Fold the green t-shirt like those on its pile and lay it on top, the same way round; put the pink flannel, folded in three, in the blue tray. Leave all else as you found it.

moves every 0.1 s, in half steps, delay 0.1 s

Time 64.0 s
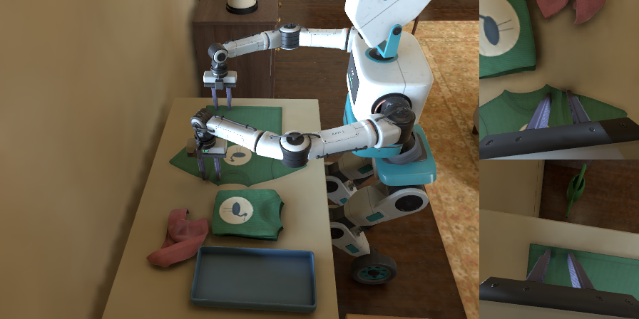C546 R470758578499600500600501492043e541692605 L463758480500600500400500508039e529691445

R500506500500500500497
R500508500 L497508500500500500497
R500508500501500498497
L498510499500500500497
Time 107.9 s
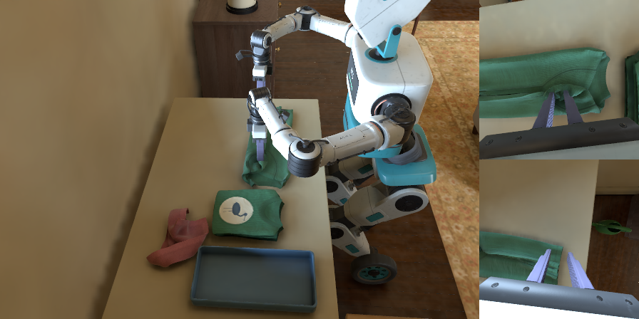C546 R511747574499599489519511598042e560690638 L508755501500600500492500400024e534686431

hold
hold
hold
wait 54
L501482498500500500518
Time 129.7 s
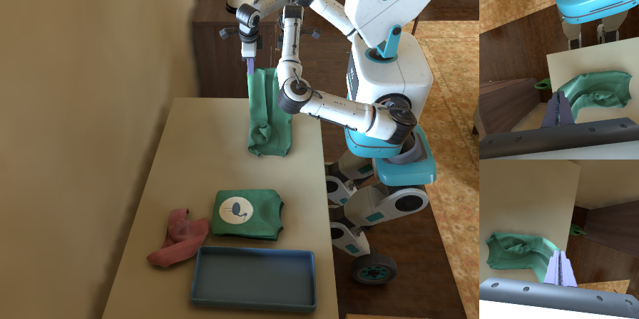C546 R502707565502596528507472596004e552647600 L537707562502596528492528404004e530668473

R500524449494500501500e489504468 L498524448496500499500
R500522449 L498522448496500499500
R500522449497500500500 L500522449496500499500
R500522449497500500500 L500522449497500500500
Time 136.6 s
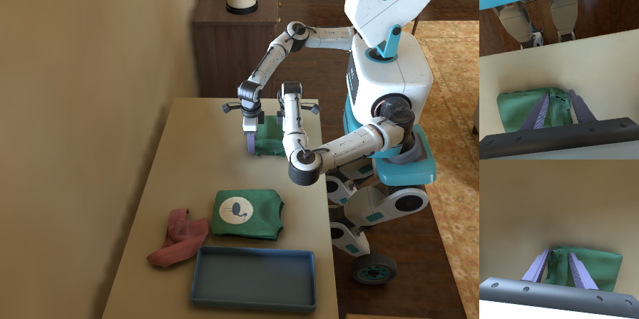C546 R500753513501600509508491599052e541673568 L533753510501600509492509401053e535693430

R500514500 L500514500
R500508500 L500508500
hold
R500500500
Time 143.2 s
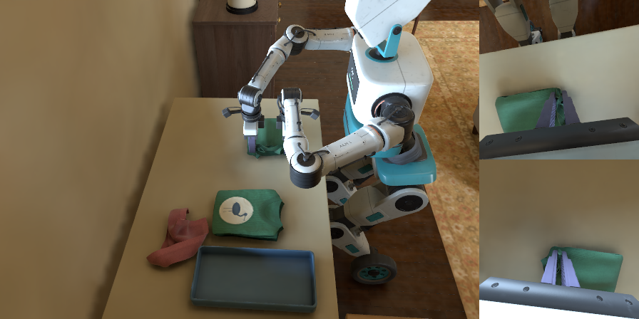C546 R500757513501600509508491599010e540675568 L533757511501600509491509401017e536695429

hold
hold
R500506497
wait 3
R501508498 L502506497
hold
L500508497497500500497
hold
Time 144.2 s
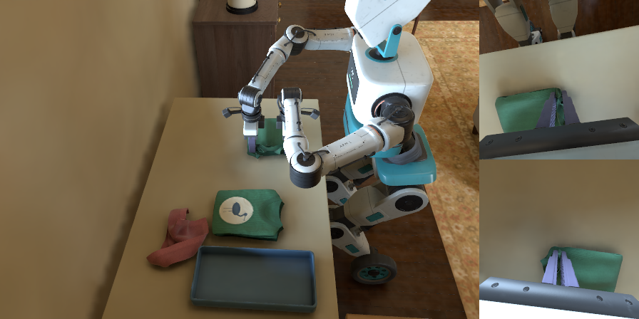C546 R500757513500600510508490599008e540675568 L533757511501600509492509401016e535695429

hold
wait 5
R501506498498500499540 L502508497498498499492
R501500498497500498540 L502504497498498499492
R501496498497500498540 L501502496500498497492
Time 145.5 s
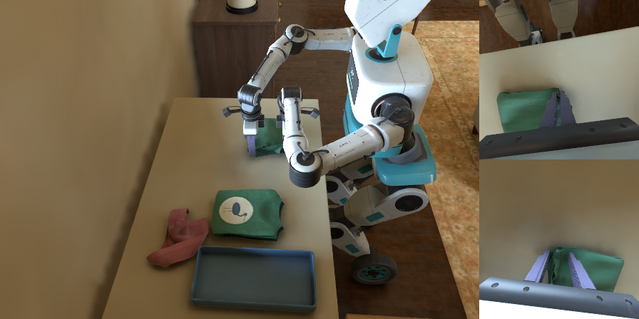C546 R501756513501600508508492599047e540675569 L533757511501600509492509401007e535695430

hold
hold
hold
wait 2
R498480499
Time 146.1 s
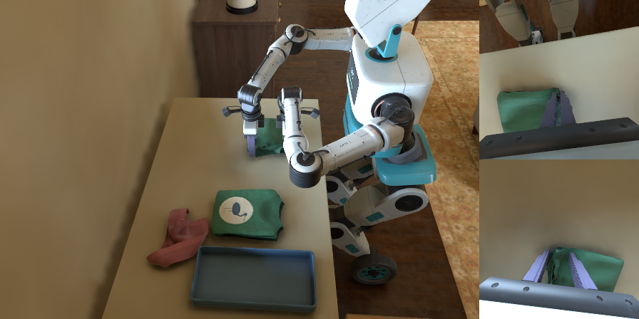C546 R501756513501600508508492599050e540675569 L533757511501600509492509401007e535695429

R496462499
R496470499499500502500
hold
hold
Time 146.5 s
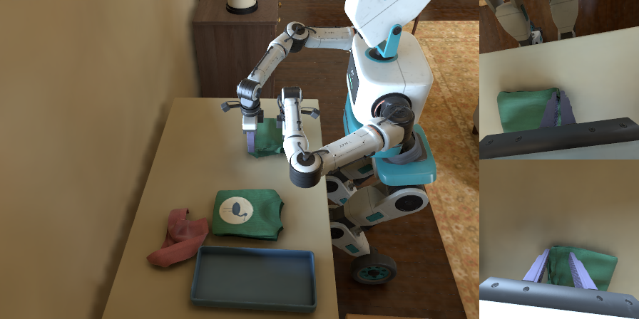C546 R500750513501600508508492599050e541673570 L533757511501600509492509401007e535695429

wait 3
R499500502 L500506500498500499500 B500500501
R499500504500502500500 L500506503 B500500504
R498500509 L500506503498502499500 B500500508
R498500512500502500500 L499506504 B500500512
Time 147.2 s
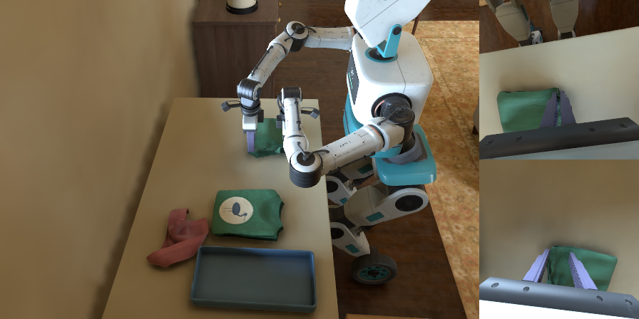C546 R500750513501600508508492599050e540673569 L533757510501600509493509401008e536695429

R499500514500504500500 L499506507498504499500 B500500516
R499500517500504500500 L500506510498504499500 B500500519
R498500522500506500500 L500506513498504499500 B500500520
R497500526501506498500 L499506517498506499500 B500500520
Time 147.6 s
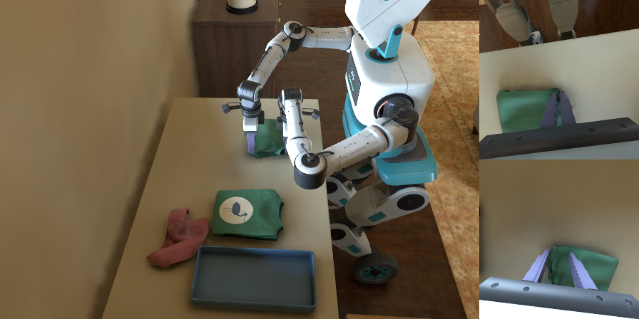C546 R500750510500600508505492600050e537672569 L534757508501600509495509401008e540695427

R498502529501506498500e500490523 L498506519498508499500 B500500519
R496502530500508500500 L498506519498508499500 B500500518
R496500530500508500500 L498504519498506499500 B500500516
R497500526500506500500 L496506518498506499500 B500500513
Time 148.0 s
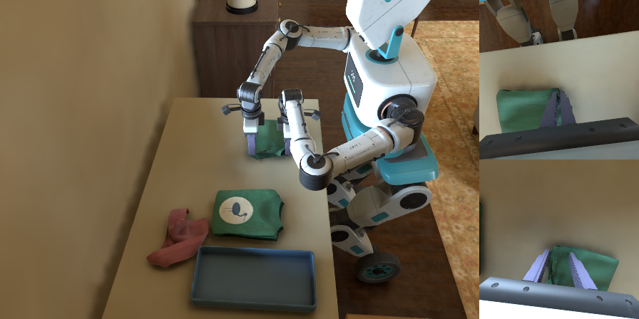C546 R500750509500600508505492600050e534670570 L534757508501600509495509401008e543695427

R497500523500506500500 L498506516498506499500 B500500508
R497500520 L499506514500504500500 B500500504
R498500519500504500500 L500506513500504500500
R500500513 L500506510
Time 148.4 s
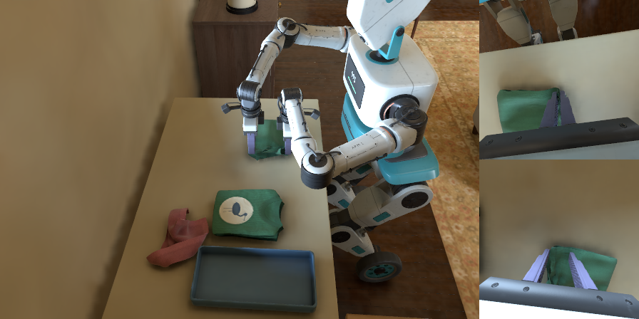C546 R500750511501600508507492599050e532669573 L533757509501600509494509401007e543695429

R498500509 L501506508
L501506506
hold
hold
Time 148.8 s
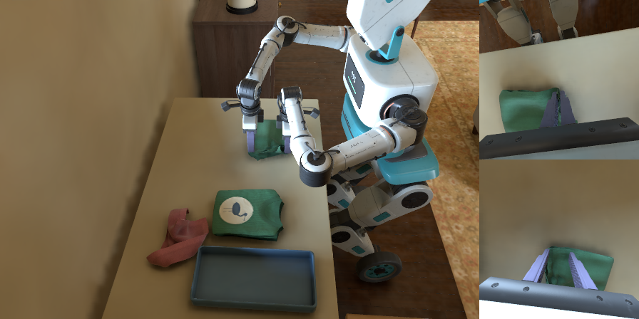C546 R500750513500600508508492599050e532669574 L533757510501600508493508401007e542695430

L500500500500500500500
hold
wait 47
R500500500500500500508
R499498494506500499500
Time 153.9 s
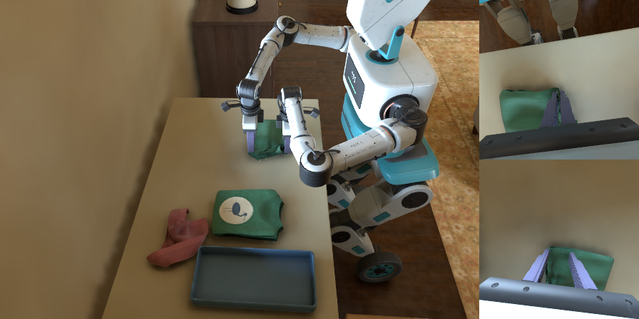C546 R500750513501600508508492599050e532669574 L533756510501600508493508401007e542695430

R500498487511500499500
R502500481516500500500
R502502484518500499500
R500510490
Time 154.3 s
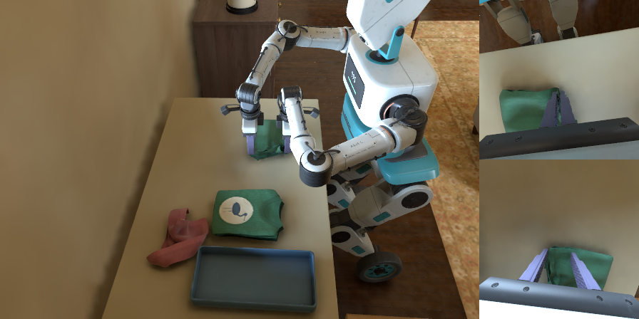C546 R500750511501599515508485599058e533670566 L533756510501600508493508401007e542695430

R501520496504500498500
R500524500
R498522499
R500514500
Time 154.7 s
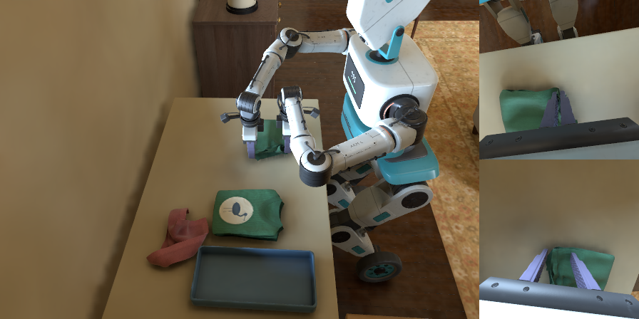C546 R500754509502598521507479598058e534674560 L533756510501600508493508401007e542695430

R500504500
hold
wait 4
R500502500
R500504500
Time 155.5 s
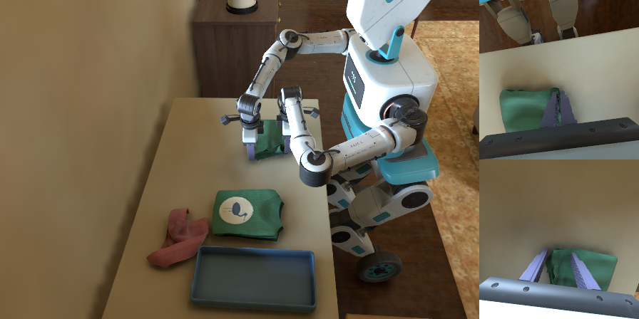C546 R500755509502598521507479598058e534675560 L533756510501600508493508401007e542695430

hold
R500502500
R500504500
hold
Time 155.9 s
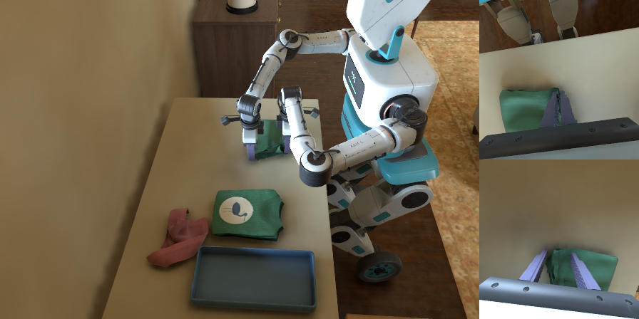C546 R500756509502598521507479598058e534675560 L533756510501600508493508401007e542695430

R499504502
hold
R502504501
R502504501
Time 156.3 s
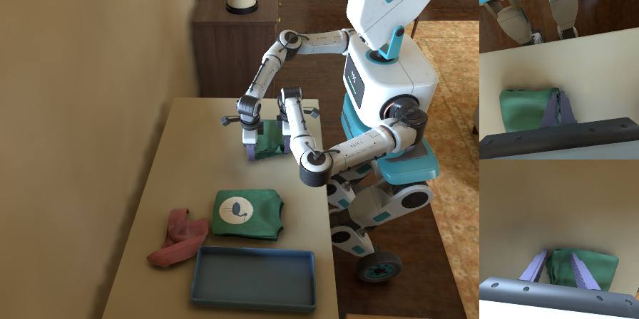C546 R500756509502598521507479598058e534676560 L533756510501600508493508401007e542695430

hold
R499506502
hold
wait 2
R500506503502500501500
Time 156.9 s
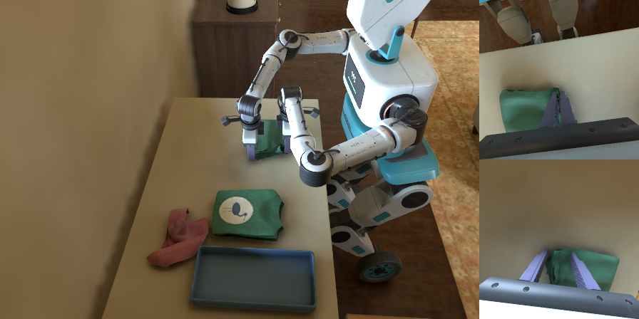C546 R500757509502598520507480598058e534676561 L533756510501600508493508401007e542695430

hold
hold
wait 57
R501508506
R499506507
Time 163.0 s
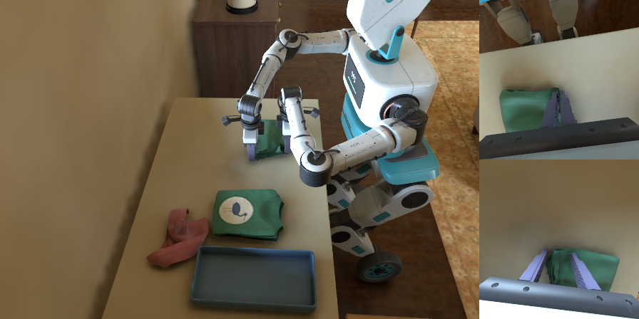C546 R500757509501598520508480598058e534675561 L533756510501600508493508401007e542695430

R500506510
R501506511
R500504513
R500504513
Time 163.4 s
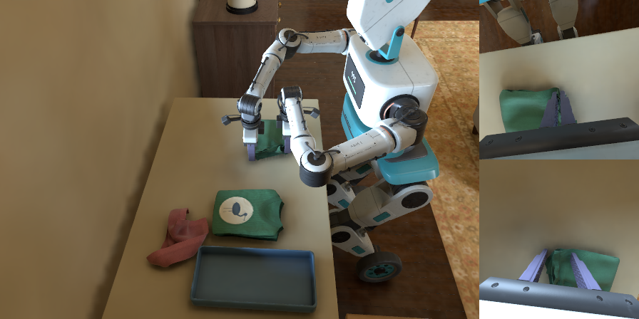C546 R500757510501598519508481598059e533675562 L533756510501600508493508401007e542695430

hold
hold
R499506507
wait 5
R499506507503500500497
hold
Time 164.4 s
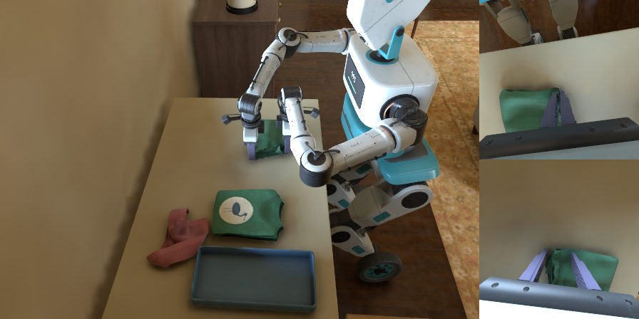C546 R500757511501598519508481598058e533675563 L533756510501600508493508401007e542695430

R499504507
R499504504503500500497
hold
R500506503503500500497
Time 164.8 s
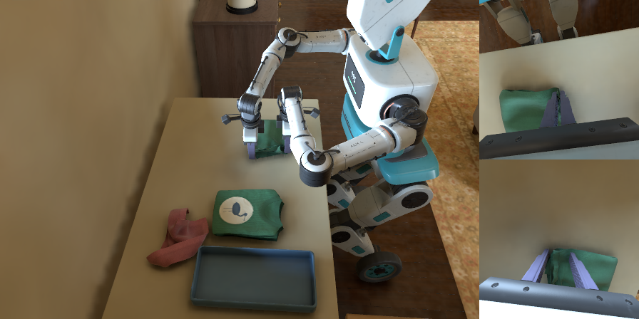C546 R500757511502598520507480598052e533675563 L533756510501600508493508401007e542695430

hold
R500506503501500498497
hold
R500506503502500501497
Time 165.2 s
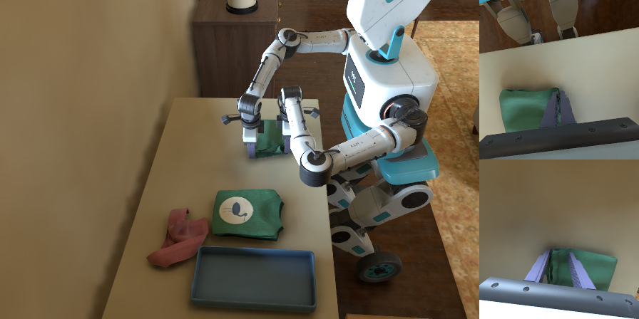C546 R500757511502598520507480598046e533675563 L533756510501600508493508401007e542695430

hold
R499504502501500498497
hold
R500506500
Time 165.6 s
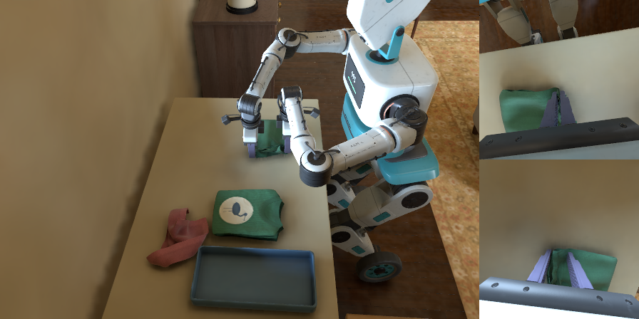C546 R500757512502598521507479598041e533675563 L533756510501600508493508401007e542695430

hold
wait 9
R499508502500500500497
hold
R499506502
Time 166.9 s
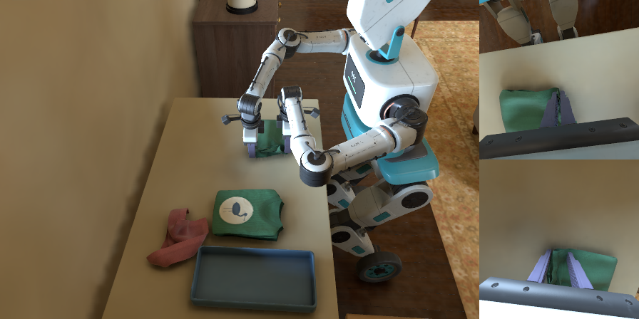C546 R500757512502598520507480598041e533675563 L533756510501600508493508401007e542695430

hold
R500506500500500500497
hold
R500506500500500500497
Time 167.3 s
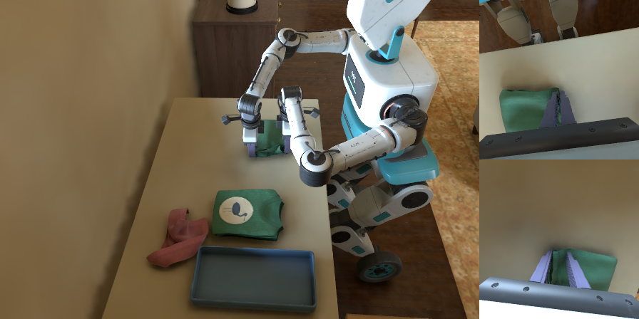C546 R500757512502598520507480598035e533675563 L533756510501600508493508401007e542695430

hold
R500506500500500500497
hold
R500506500500500500497
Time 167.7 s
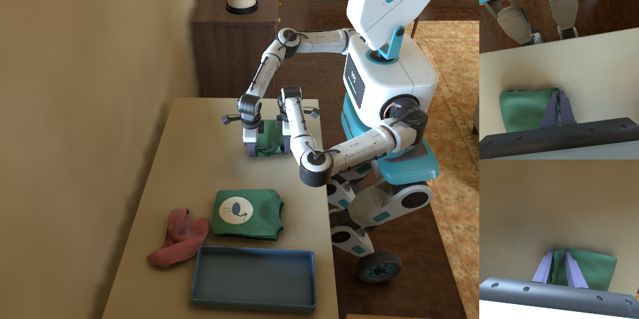C546 R500757512501598521507479598030e533675563 L533756510501600508493508401007e542695430

hold
hold
hold
hold
R501508498
hold
hold
R501506498
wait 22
R501508498498500499497
hold
hold
R501506498
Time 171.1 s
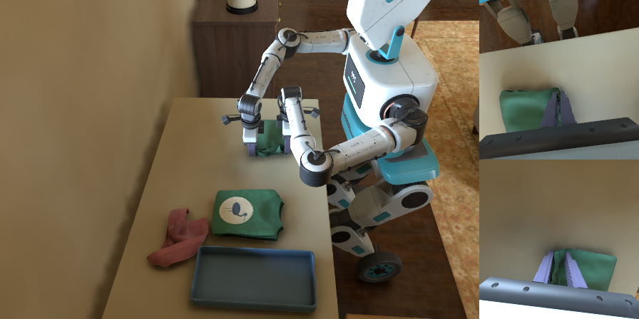C546 R500757512502598521508479598028e533675563 L533756510501600508493508401007e542695430

hold
R501508498500500500497
hold
R500506497498500499497
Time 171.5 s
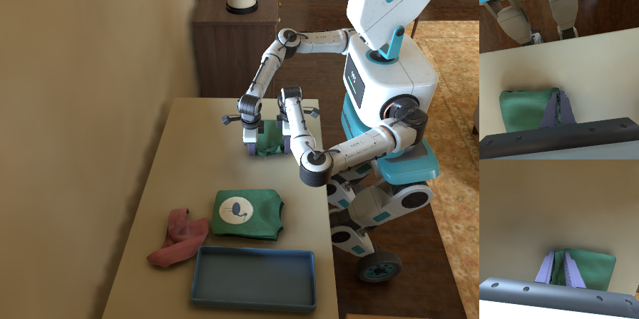C546 R500757512501598522508478597024e533676563 L533756510501600508493508401007e542695430

hold
R500508497497500500497
hold
R500508497497500500497
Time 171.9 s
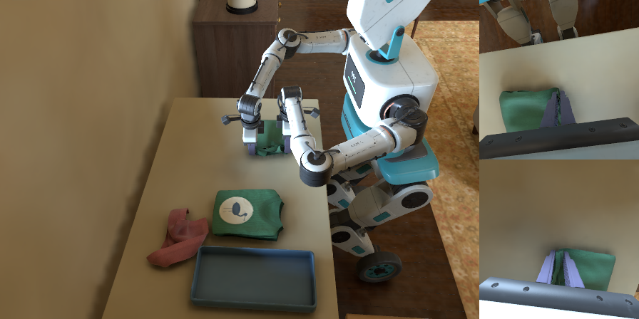C546 R500757512502598521508479597021e533676563 L533756510501600508493508401007e542695430

hold
hold
R501508496498500499497
hold
hold
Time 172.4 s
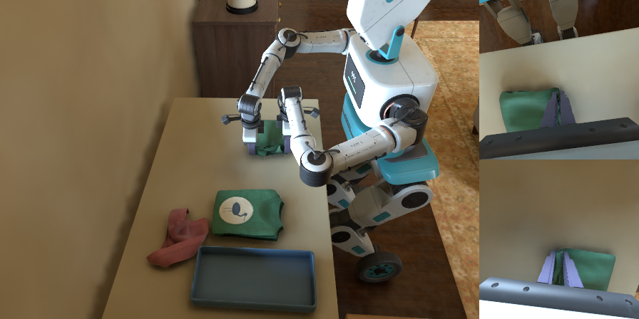C546 R500757512502598521508479597018e533676563 L533756510501600508493508401007e542695430

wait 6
R500508497497500500491
R500508497497500500491
R501508496497500500491
hold
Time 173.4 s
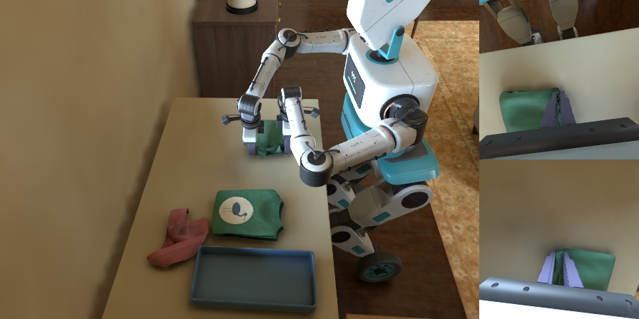C546 R500757512502598521508479597012e533675563 L533756510501600508493508401007e542695430

R500508497498498499494
R500508497498498499494
R500510497499500502494
hold
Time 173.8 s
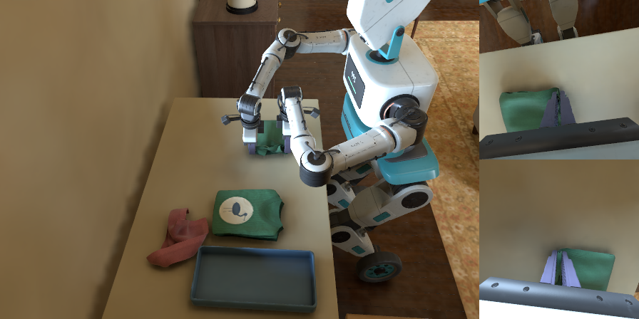C546 R500757512502598521507478597009e533676563 L533756510501600508493508401007e542695430

R500508497498500499500
hold
hold
hold
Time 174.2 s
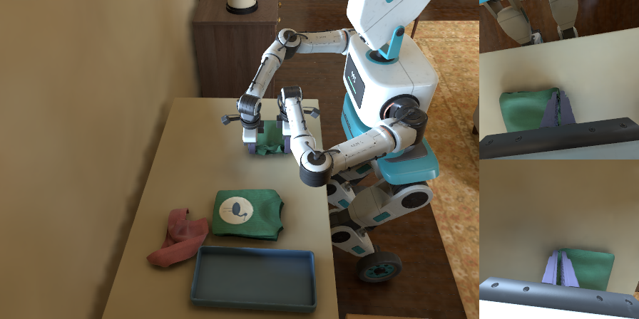C546 R500757512502598522507478597009e533676562 L533756510501600508493508401007e542695430

R500510497
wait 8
R500508497
R501502498497500500500 L499496502
R500492500 L499488504503500500500
R500480503494500501500 L501476506506500499500
R501468506494500501500 L501468506
R499462507494500501500 L501466508504500498500
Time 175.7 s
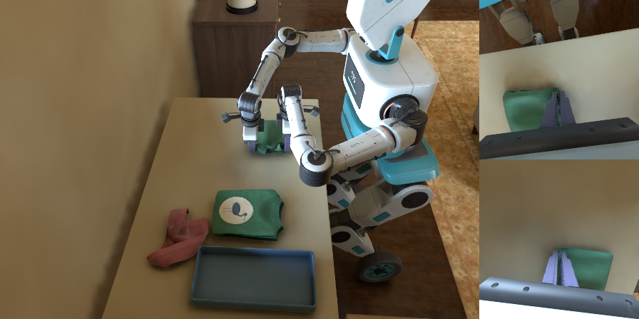C546 R500754513501598519507481598007e533673566 L533752511501599511493511401007e542693430

R501464506 L501468508506502499500
R501470506497500500500 L501472506
R499480504 L500480503503500500500
R500490503
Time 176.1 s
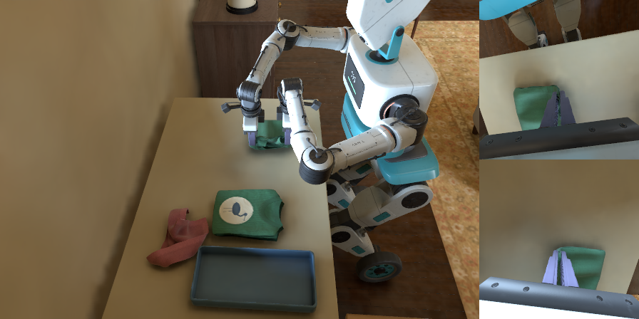C546 R501747514501599517507483598007e533670569 L533746512501599513492513401007e542691430

L500498500
hold
hold
R499488504 L501490506
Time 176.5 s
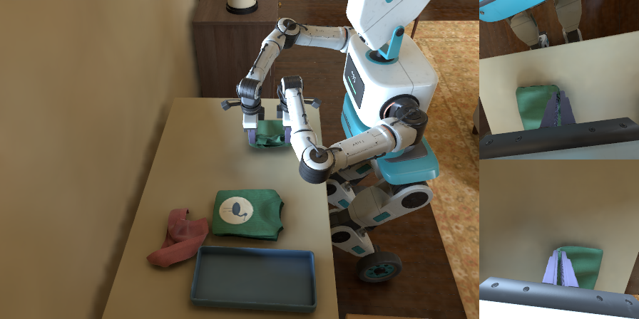C546 R501746514501599517507483598007e533669570 L534745512502599514493514401007e542691430

R500476510497500500500e503480515 L500478513
R501460518e506470525 L502462520
R501450524e506470528 L504452524
R503446522498500499500e506474528 L504448524
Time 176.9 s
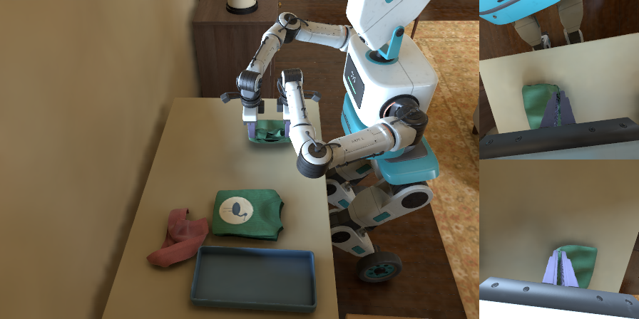C546 R501738518501599515507485599007e534664574 L534737516501599514492514401007e541687434

R501446524498502499500e508474529 L502448520
R501446524497502500500e509472530 L501448518499502502500
R501444524496502499500e511472532 L502446517499504502500
R502444527493506499500 L502444514496506502500
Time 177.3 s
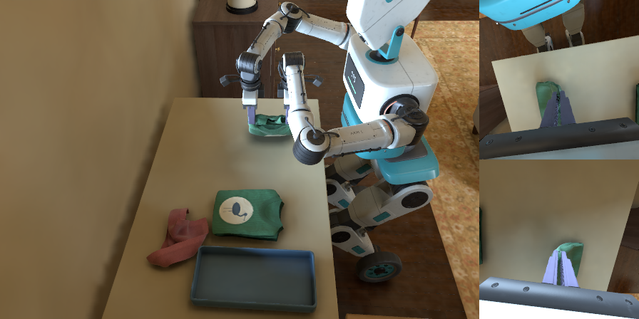C546 R501726523501599512509487599007e536658581 L534726520501599513491513401007e539679439

R500440526492512501500 L500440513492510501500e501442534
R499438527492514501500 L498438512489512501500e507428536
R500440526492512501500 L498440509489514501500e512428533
R500446523490512503500 L497446508490514503500e515434530
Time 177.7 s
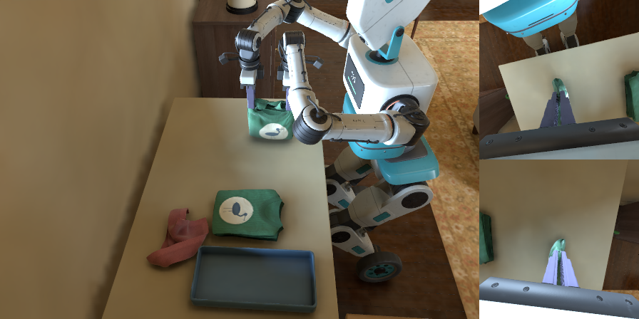C546 R501714528501600506517494598007e538654587 L534714523501600506484507402007e540669445

R499454520490514503500 L495452506490514503500e517438527
R498464519490518503500 L493464502492516504500e519446521
R496474515492522501500 L491476498493522505500e517458514
R497482510492526501500 L488482493492526507500e517466508
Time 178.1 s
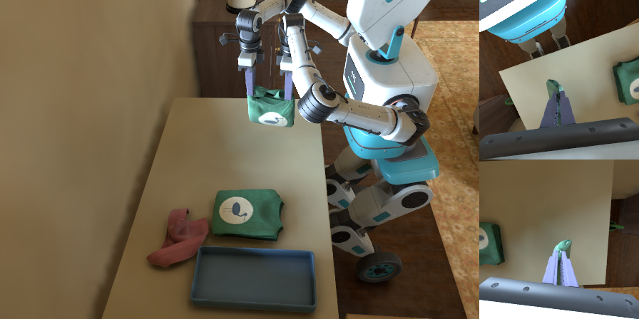C546 R501704533499600498531502595007e541650596 L533704523498600499469499405007e544654452

R497484510490530503500 L484484488494530508500e513476503
R496486512492530504500 L481486482494530508500e512480494
R494488511492530504500 L476486479494530508500e513478490
R495490509490530503500 L476490476494530508500e510486487
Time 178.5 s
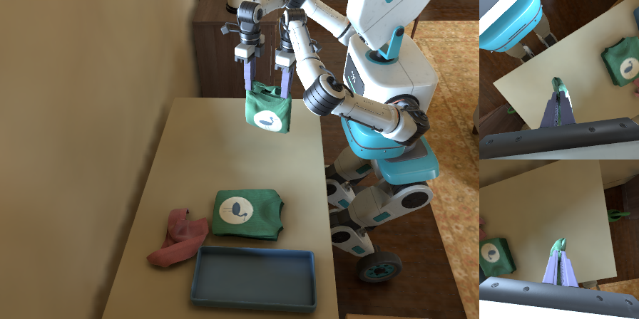C546 R500701535496600492551509585007e544648602 L529701520492600495449492414007e547648451

R497490508490530503500 L474490474492532507500e507496485
R497492508492530504500 L471490472492532507500e510492485
R495492506492530504500 L468490472494530508500e515484481
R496490505490530503500 L472492475494530508500e511490480
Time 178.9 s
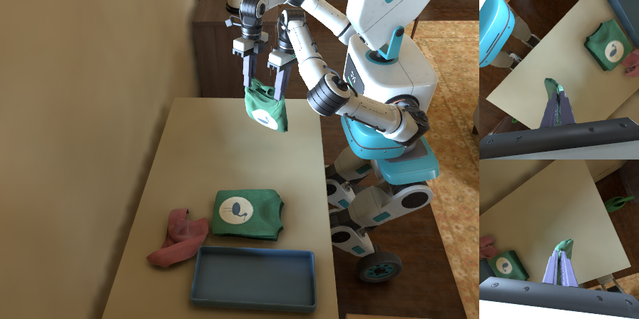C546 R499699537491599487567515573007e546647606 L523699515486599493433485427007e549647448

R496492502490530503500 L472492475494530508500e504500482
R496494502491530505500 L471492479494530508500e502504481
R496492502494528508500 L471492482495530509500e503504480
R497490500494528508500 L471492485497530513500
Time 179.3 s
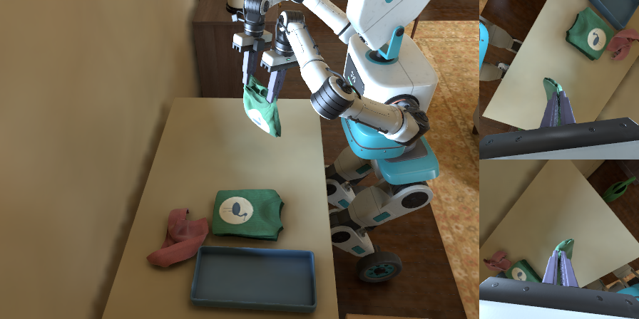C546 R498697537483597483582523552007e549645611 L516697509478597493418477448007e550647443

R497492498493528509500 L470492484497530513500
R497492498494528511500 L468494482498530512500
R497492498494528511500 L467494484498530512500
R498494496494528511500e517480501 L466492485498530512500
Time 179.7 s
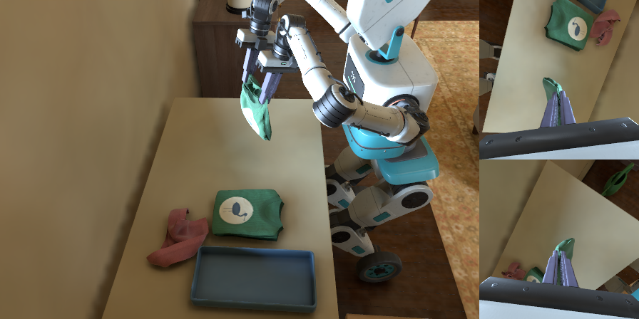C546 R497696537474595483589531535007e551644613 L510696506469595498411470465007e551648438

R498494496494528511500 L466492485498530512500
R498492493493528509500 L464494487498530512500
R496494492494526508500 L464496487498528512500
R499496494497522508500 L470496489498524512500
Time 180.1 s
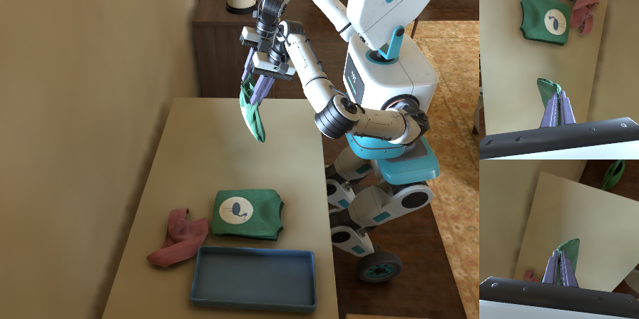C546 R497694536463592485591539514007e555640613 L502694503461592505409462486007e552652432

R500498497498516506500 L478496493498518509500
R498498499498508503500
hold
R500500500 L500500500
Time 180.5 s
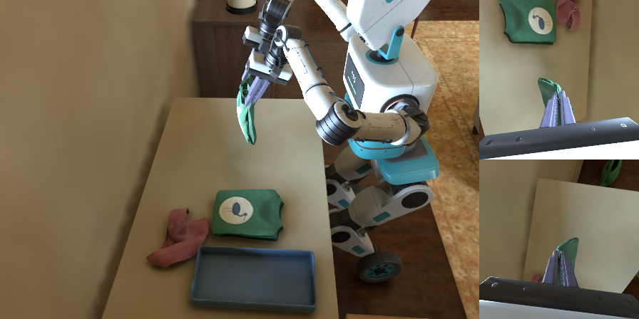C546 R496694535458590487591542504007e556638612 L498694502457590508410457496007e552654428

hold
hold
hold
hold
